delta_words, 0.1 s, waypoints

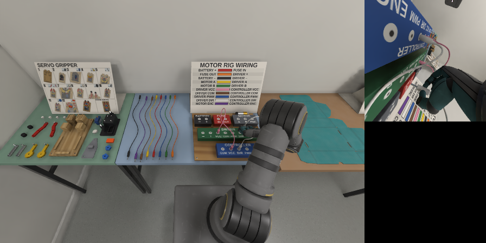R 308 606 444, -17 42 89, -99 -7 -15, 1, tips 15 28 91, 16 45 92, 5 37 53. Base. Head 0 52. Camera 703, 0 79 62, 100 0 0

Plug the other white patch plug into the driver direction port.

R left 1 down 21 away 1 tipnear 3 tipright 2 close 1t503519489i504482487m500499501 B500499500 E499500
